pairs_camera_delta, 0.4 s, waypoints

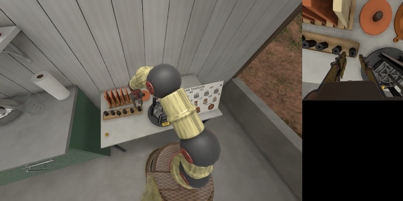R -116 41 935, 1 54 84, 90 -37 23, 45. Base. Camera 922, 0 -54 -84

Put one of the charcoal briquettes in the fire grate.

position x=+0 y=+31 z=+47 rotation rx=-0.1 ry=-0.9 rz=-0.6 grip=+1 | base forward=+0 left=+0 turn_left=+0.0
